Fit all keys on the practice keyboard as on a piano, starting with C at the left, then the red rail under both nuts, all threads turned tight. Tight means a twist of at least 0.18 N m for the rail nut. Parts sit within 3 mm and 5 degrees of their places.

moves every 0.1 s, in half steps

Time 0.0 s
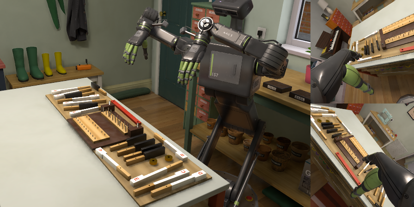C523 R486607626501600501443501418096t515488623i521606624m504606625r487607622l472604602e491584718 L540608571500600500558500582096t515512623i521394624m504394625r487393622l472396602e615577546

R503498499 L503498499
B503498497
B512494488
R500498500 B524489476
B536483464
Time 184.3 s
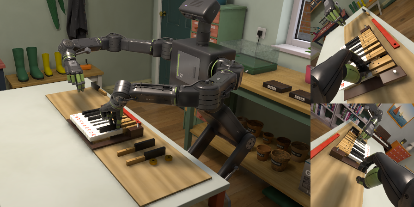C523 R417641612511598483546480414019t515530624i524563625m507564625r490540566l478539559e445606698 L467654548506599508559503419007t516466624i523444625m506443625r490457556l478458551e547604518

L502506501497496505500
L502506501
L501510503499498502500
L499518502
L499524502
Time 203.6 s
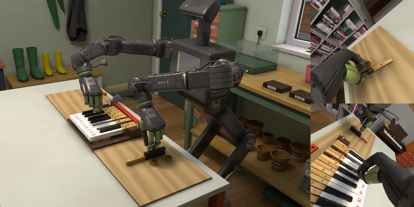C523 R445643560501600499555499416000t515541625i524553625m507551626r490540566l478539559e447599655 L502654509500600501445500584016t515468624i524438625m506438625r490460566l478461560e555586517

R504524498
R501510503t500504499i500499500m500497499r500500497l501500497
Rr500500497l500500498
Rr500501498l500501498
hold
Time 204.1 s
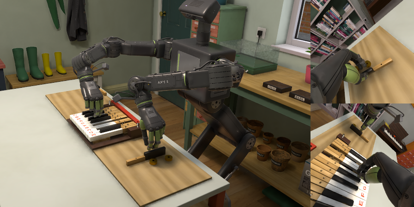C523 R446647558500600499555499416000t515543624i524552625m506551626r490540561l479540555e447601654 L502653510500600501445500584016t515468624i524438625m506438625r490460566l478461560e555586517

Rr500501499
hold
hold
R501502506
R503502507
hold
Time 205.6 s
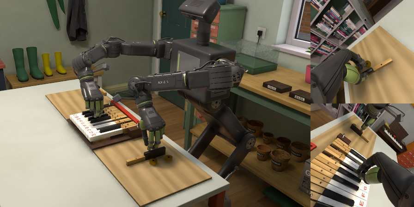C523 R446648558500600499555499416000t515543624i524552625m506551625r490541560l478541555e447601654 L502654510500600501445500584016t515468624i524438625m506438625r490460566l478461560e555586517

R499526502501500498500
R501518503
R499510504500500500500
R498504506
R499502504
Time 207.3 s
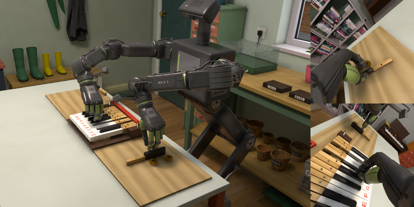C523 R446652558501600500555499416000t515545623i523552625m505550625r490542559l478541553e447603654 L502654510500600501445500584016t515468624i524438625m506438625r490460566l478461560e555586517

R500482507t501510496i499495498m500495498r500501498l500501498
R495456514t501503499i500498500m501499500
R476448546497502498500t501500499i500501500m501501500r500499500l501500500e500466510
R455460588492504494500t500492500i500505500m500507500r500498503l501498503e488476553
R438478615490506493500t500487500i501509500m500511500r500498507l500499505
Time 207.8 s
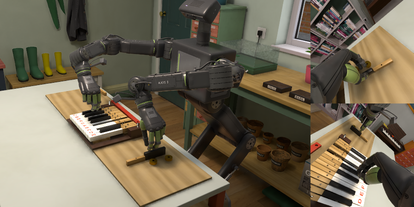C523 R443643564502600498554498416000t516544623i524554625m505551625r490542557l478541552e445599664 L502654509500600501445500584016t515468624i524438625m506438625r490460566l478461560e555586517

R433494623488506492500t500487501i500508501m500511501r500499504l500499504
R433500623488506492500t500492501m500506501r500500502e494510576
R434504622491504492500r500500502l501500502e501508569
R437504614491504492500m501500500e505506557
R442504606493504493500t500501500i500500499r500500502e507502546
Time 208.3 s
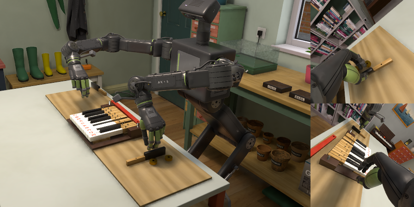C523 R425641596508599487549485414017t515530624i524562626m505563626r490540563l478540557e444605691 L502653510500600501445500584016t515468624i524438625m506438625r490460566l478461560e555586517

R454502585495504494500m501499499r500500502l500500502
R467502560495502497500r500500502
R481504531
Rl501499501
hold
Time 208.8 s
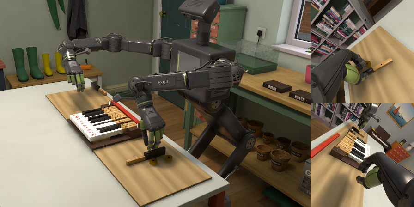C523 R417642613511598482546479414015t516531624i524562625m507562625r490540566l478539559e445606698 L502653510500600501445500584016t515468624i524438625m506438625r490460566l478461560e556586517

hold
hold
hold
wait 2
R497502501
hold
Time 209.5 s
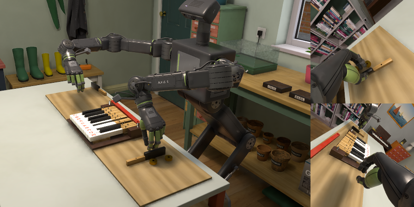C523 R417642612511598483546480414015t516531624i524562625m507562625r490540566l479539560e445606698 L502654510500600501445500584016t515468624i524438625m506438625r490460566l478461560e555586517

hold
hold
L501508503
L501516503
L501522503
L501524503
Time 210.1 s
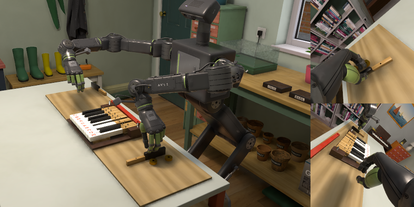C523 R417642612511598483546480414015t516531624i524562625m507562625r490540566l479539560e445606698 L502657510500600501445500584016t515468624i524438625m506438625r490460566l478461560e555587517

L501522503
L499516502
L498508503
hold
hold
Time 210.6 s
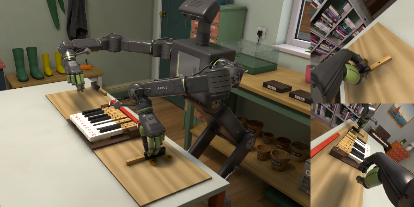C523 R417642612511598483546480414015t516531624i524562625m507562625r490540566l479539560e445606698 L502660510500600501445500584016t515468624i524438625m506438625r490460566l478461560e555589517

Lt500495500i500505500m500504500
hold
Lt500495500i500505500m500505500
Lt500498500i500501500m500501500
Lt500493498i499503499m500502499r500500499l501500499
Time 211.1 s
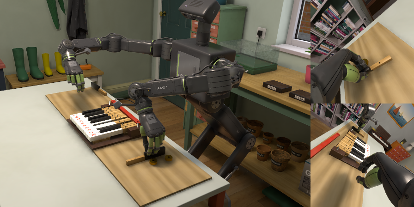C523 R417642612511598483546480414015t516531624i524562625m507562625r490540566l479539560e445606698 L502660510500600501445500584010t515466625i524442626m506441626r490460566l478461560e555589517

Lt501487495i499506497m500504497r500500497l501500497
Lt501484494i499508497m500506497
Lt502486495m500507497r500500497l501500497
Lr500500497l501500498
Lr500500497l500500498
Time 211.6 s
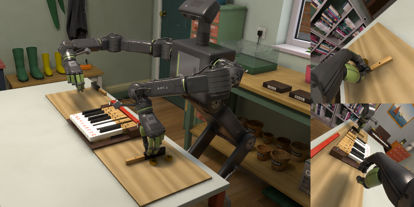C523 R417642612511598483546480414015t516531624i524562625m507562625r490540566l479539560e445606698 L502660510500600501445500584007t515464624i524442625m507441625r491460562l480461555e555589517

Lr500500497l500500498
hold
Lr500499497l500499498
L501496503
L501472503
L497444505500504500500r499499499l500499499e540474491
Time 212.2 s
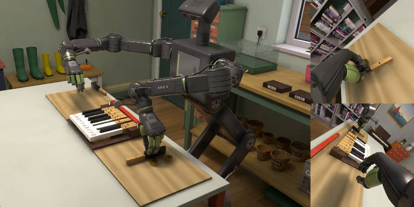C523 R417642612511598483546480414015t516531624i524562625m507562625r490540566l479539560e445606698 L502659510501600501445500584007t515464624i524442625m507441625r491460558l479460553e555588517

L487414515500520500500e545460494
L479402527500538500500e548456497
L471434538500558500500r500499499l500499499e548472494
L464474546500572500500e548492487
R497502501 L460498548500578500500e548506482
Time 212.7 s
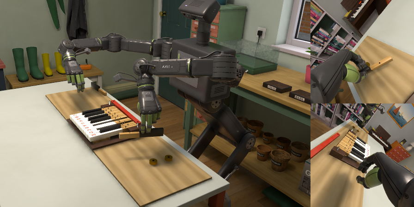C523 R417642612511598483546479414015t516531624i524562625m507562625r490540566l479539560e445606698 L496640517501600501484499599007t515464624i524442625m507441625r490458556l478458551e559578519

L458500547502578501500e552510480
L460502548502578501500e554514478
L460500548501578503500e554516478
L462500549499578502500
L462502549500578500500
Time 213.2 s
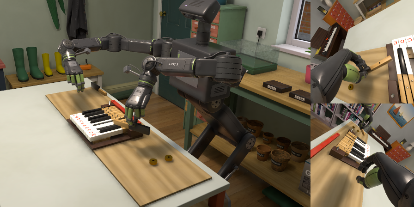C523 R417642612511598483546480414015t516531624i524562625m507562625r490540566l479539560e445606698 L487640528500600501548499588007t515464624i524442625m507441625r490458556l478458551e562579517

L460502548502578501500
L460502548502578501500e548526479
L460502548502578501500e541524482
L460500548501578503500e534528482
L460500548501578503500e524534483
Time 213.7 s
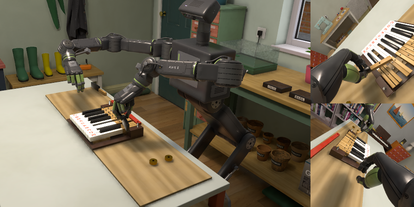C523 R417642612511598483546480414015t516531624i524562625m507562625r490540566l479539560e445606698 L475640542501600501597499526007t515464624i524442625m507441625r490458556l478458551e563582516

L461502546502576501500e516538484
L461504546502576501500e502536489
L460502548501578503500
L459502549501578503500
L460504548501578503500
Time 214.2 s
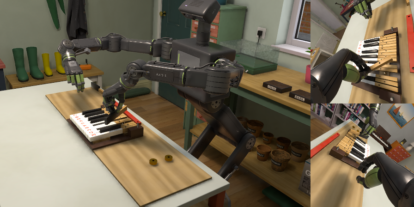C523 R416642612511598483546480414015t516531624i524562625m507562625r490540566l479539560e445606698 L466640553500600501593500462007t515464624i524442625m507441625r490458556l478458551e552590518

L464504546501574503500
L469508542501566503500
L481524528499544502500t503486495i498508497m499508496r500499499
L491538513499522502500
L498528503e524518483
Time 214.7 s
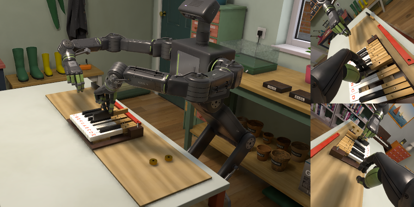C523 R416642612511598483546479414015t516531624i524562625m507562625r490540566l479539560e445606698 L458644562499600502559502419007t516464624i524442625m506442625r490457556l478458551e539600524

hold
hold
Lm499506497
hold
hold
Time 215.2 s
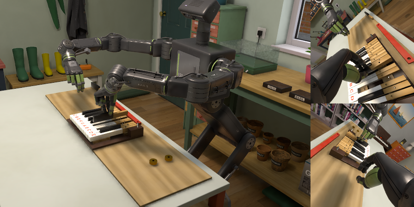C523 R416642612511598483546480414015t516531624i524562625m507562625r490540566l479539560e445606698 L458646562499600502558502419007t516464624i524442625m506442624r490457556l478458551e539600524

L499504504501506498500
L501508503501512498500
L501510503499508497500
L499510502
L498510503
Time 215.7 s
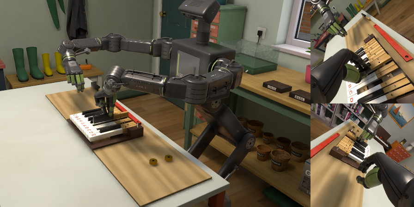C523 R416642612511598483546480414015t516531624i524562625m507562625r490540566l479539560e445606698 L458647562500600502554502416007t516464624i524442625m506442624r490457556l478458551e537601525

L499510502
L499508502
L499508502t501486496m500506498
hold
hold
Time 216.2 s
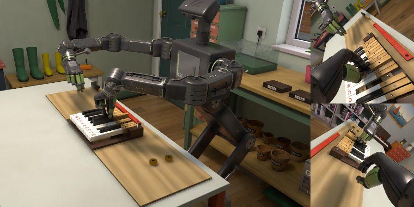C523 R416642612511598483546480414015t516531624i524562625m507562625r490540566l479539560e445606698 L458649562500600502554502416007t516464624i524442625m506442625r490457556l478458551e537602525

hold
L501504503499498502500
L502508504498496503500
L501512503
L499514504
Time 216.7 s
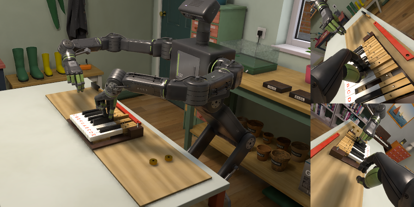C523 R417642612511598483546480414015t516531624i524562625m507562625r490540566l479539560e445606698 L458650562499600501555502417007t515464625i524442625m506442625r490457556l478458551e538603524

L499516504
L501514503
hold
hold
hold
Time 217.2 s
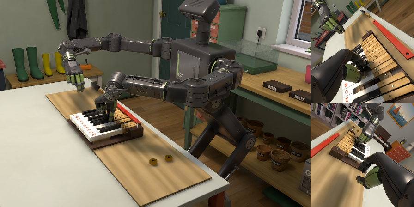C523 R416642612511598483546480414015t516531624i524562625m507562625r490540566l479539560e445606698 L459653562499600501555502417007t515464625i524442625m506442625r490457556l478458551e538604524

R501502527501516498500 L498502503t501493498i499504499m500503499
R506502555503532495500 Lt501500500i500501500m500501500
R511502590506552495500 L499498504t500502500i500498500m500498500
R515502612508566496500 L499492504t500503500i500496500m500496500
R519502622508572496500 L502474501
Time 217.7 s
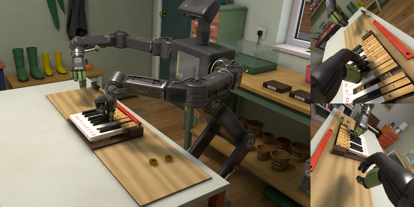C523 R419642629508598484512483402015t515531624i524562625m507562625r490540566l479539560e455605721 L458652562499600501555502417012t516467625i524440626m506440625r490457556l478458551e538604524

R517502621509572494500 L506456492502500501500t500502500i500498500r500501501l500501501e535482478
R517502621511572495500 L518450459503498502500t500503500i500498500m500498500r500503503l500500503
R516502618512572496500 L535456424507496505500r500502506l500501504
R518502616514572497500 L547474403509496504500r500501504l501503504
R516508615514570497500 L551492394509494504500r500500503l501502505e596520455
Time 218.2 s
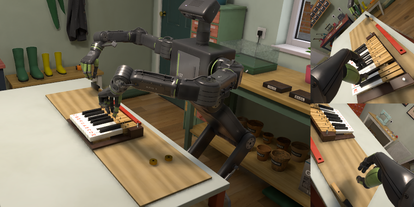C523 R424642661501600491447493415015t515531624i524562625m507562625r490540566l479539560e481607747 L465641548496600506557507418019t515470625i524437626m506436625r490460561l478460555e548601518

R510534602513560499500 L551502394509494504500r500499504e589522462
R508560581513548499500e546510522 L549502396509494504500r500500504e580522468
R502566547508528498500e520510509 L546504401509496504500r500500502l500500502e569520477
R496552519 L540506409509496504500r500500502e553520483
R497530505 L530502431e538514490
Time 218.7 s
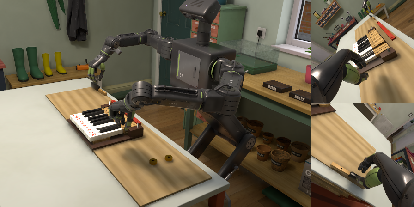C523 R427653679499600499420499440015t515531624i524562625m507562625r490540566l479539560e495609753 L478641521490598515561518422019t515470625i524436626m506436625r490460565l479461560e563605512

R497512501501500498500 L520502456504498501500e527510492
L509504480
hold
hold
hold
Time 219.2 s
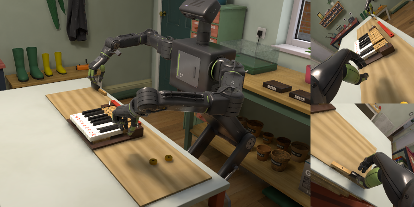C523 R427654679500600500420500440015t515531624i524562625m507562625r490540566l479539560e495609753 L481641514489598517561520423019t515470625i524436626m506436625r490459566l479461560e565605511

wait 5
L498502503
hold
hold
R496514502
R497522501
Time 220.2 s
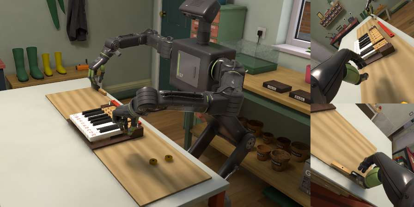C523 R427656679500600500420500440015t515531624i524562625m507562625r490540566l479539560e494609753 L481641514490598517561520423019t515470625i524436626m506436625r490459566l479461560e565605511

R497528501498500499500
R497528501
R496524502
R496518502
hold
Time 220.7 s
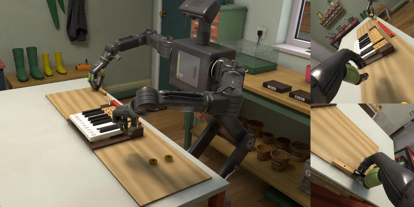C523 R426661678500600499420499440015t515531624i524562625m507562625r490540566l479539560e494608753 L481641514490598517561520423019t515470625i524436626m506436625r490459566l479461560e565605511

hold
R499504502
Rt500504500i500496500m500496500
hold
Ri500496500m500495500
R496504502t499499500i500496500m499500500
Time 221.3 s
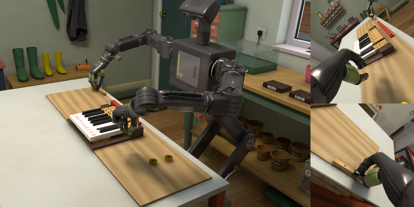C523 R427661678500600499420499440010t516534624i524559625m507558625r490540566l479539560e494608753 L481641514490598517561520423019t515470625i524436626m506436625r490459566l479461560e565605511

Rt500502500i500499500m500499500
Rt500508498i499498499m500497499r500500498l500500498
Rt501514496i499496498m500494497r500500497l500500497
Rt501514495i499495498m499493497r500500497l501500497
Rt501514496i499493498m499492497r500500497l501501497
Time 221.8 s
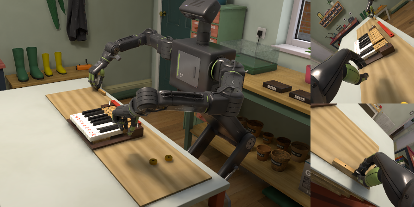C523 R426661678500600499420499440007t515536624i524558625m506558625r490540563l479539557e494608753 L481641514490598517561520423019t515470625i524436626m506436625r490459566l479461560e565605511

Rr500500497
Rt501513496r500500497l500500498
Rr500500497l500500498
hold
Rr500501497l500501498
hold
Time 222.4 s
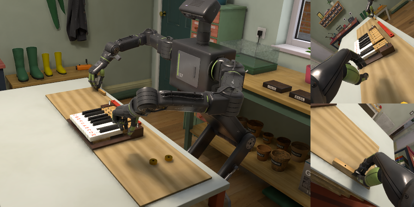C523 R426661678500600499420499440007t515535624i524558625m506557625r490540559l479540553e494608753 L481641514490598517561520423019t515470625i524436626m506436625r490459566l479461560e565605511

hold
Rr500501499l500501499
R496506502
hold
Rm500493497r499501499l500501499
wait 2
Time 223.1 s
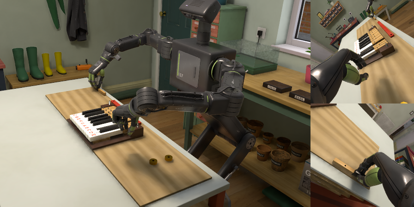C523 R426661678500600499420499440007t515535624i524557625m507557625r490542556l478542551e494608753 L481641514490598517561520423019t515470625i524436626m506436625r490459566l479461560e565605511

R499480502
R498450499
R504418481500492500500
R512404457501484498500
R521430423499472497500
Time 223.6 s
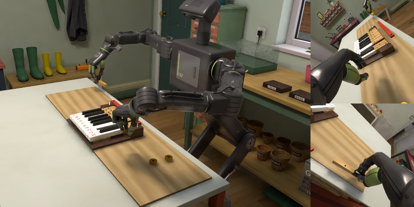C523 R428645674500600499423499436007t515535624i524558625m507557626r490542556l478542551e491608752 L481641514490598517561520423019t515470625i524436626m506436625r490459566l479461560e565605511

R529468394499460497500
R533494377498456499500
R535502374498456499500
R534504376498454499500
R534502376498454499500e395478399
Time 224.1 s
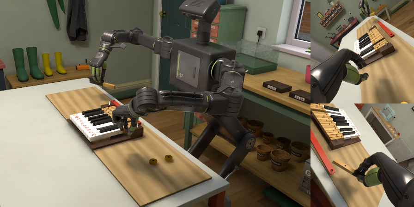C523 R437640642501600499454500411007t515535624i524558625m507557626r490542556l478542551e470605739 L481641514490598517561520423019t515470625i524436626m506436625r490459566l479461560e565605511

R536504377498456499500
R536500377497456501500
R535502378498456499500
R535502378498456499500
R536502379497456501500e438480346
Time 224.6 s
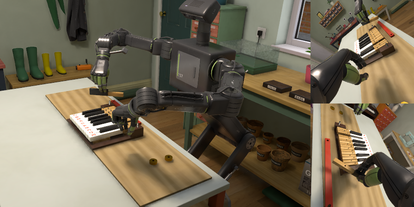C523 R447640608502600499493499400007t515535624i524558625m507557626r490542556l478542551e450602712 L481641514490598517561519423019t515470625i524436626m506436625r490459566l479461560e565606511

R537502378497456501500
R536502379497456501500
R536502379497456501500
R536500379497458501500
R538502381497458501500e514496323
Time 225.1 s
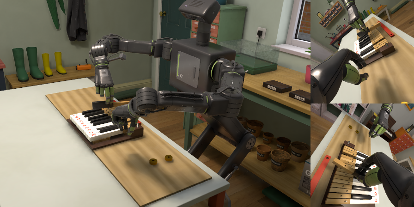C523 R457640574502600499534498406007t515535624i524558625m507557626r490542556l478542551e443603676 L481641514490598517561519423019t515470625i524436626m506436625r490459566l479461560e565606511

R535508388497460501500e530498324
R529516404497464501500e542506342
R520528443497478501500e536510387
R508538481497492501500e524514436
R499526502e517506458
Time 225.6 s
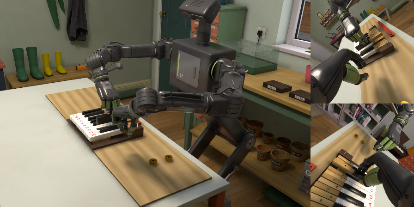C523 R464645553503600498557497418007t515535624i524558625m507557626r490542556l478542551e448607652 L481641514490598517561520423019t515470625i524436626m506436625r490459566l479461560e565605511

hold
hold
hold
hold
hold
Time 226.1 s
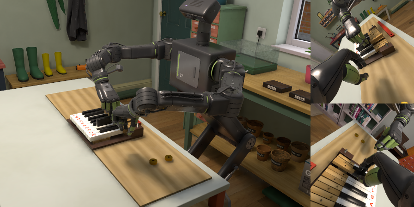C523 R464647553502600497557496418007t515535624i524558625m507557626r490542556l478542551e448608652 L481641514490598517561520423019t515470625i524436626m506436625r490459566l479461560e565605511

hold
hold
Rt502514495r500501500
R501498506
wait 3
R501508503500498500500
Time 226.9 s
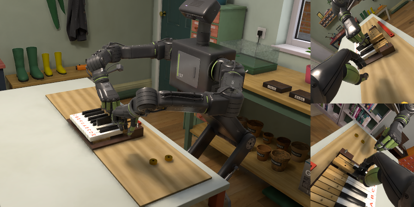C523 R464646553502600497557496418007t516535624i524558625m507557626r490543556l478542551e447608652 L481641514490598517561520423019t515470625i524436626m506436625r490459566l479461560e565605511

R502514504499496502500
R502514504
R501510503
R498508503
R498508503
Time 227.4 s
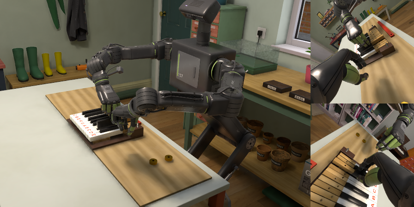C523 R464649553502600497558496419007t516535624i524558625m507557626r490543556l478542551e448609652 L481641514490598517561520423019t515470625i524436626m506436625r490459566l479461560e565605511

R501508503
R502508504
hold
hold
hold
R499506504
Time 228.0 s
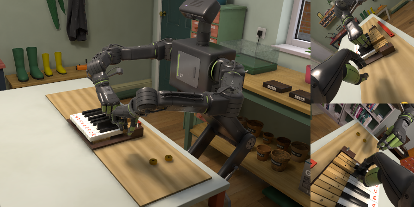C523 R464650553502600497558496419007t516535624i524558625m507557626r490543556l478542551e448610652 L481641514490598517561520423019t515470625i524436626m506436625r490459566l479461560e565605511

R498510503501502498500
R498514503
R501516503
R502518504
R502516504
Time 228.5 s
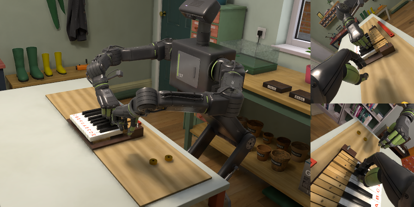C523 R464653553502600498557497418007t516535624i524558625m507557626r490543556l478542551e448612652 L481641514490598517561520423019t515470625i524436626m506436625r490459566l479461560e565605511

R499510504
hold
hold
R501506503t501510497i499495499m499495498
Rt500503499i500498499m500498499
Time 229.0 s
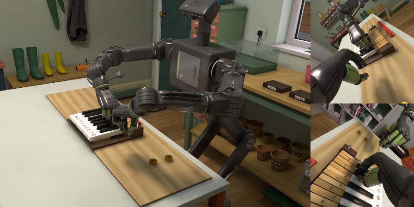C523 R464654553502600497558496418007t516535624i524558626m507557625r490543556l478542551e448612652 L481641514490598517561520423019t515470625i524436626m506436625r490459566l479461560e565605511

Rt500499500i500501500m500501500
Rt500497500i500504500m500504500
hold
hold
hold
Rt500501500m500505502
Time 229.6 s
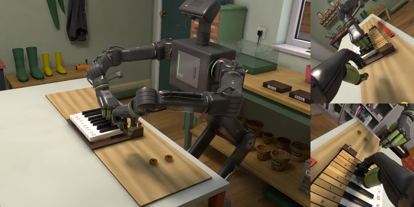C523 R464654553502600497558496418013t516531624i524561626m506557624r490543556l478542551e448612652 L481641514490598517561520423019t515470625i524436626m506436625r490459566l479461560e565605511

R501498503
R499474504m501506502
R500452510502506501500t500498500i500502500m501507502e509456472
R505454539502532501500m500504500r500498502l500499501
R509468572500558500500i500502500m499501500r500499504l501498505
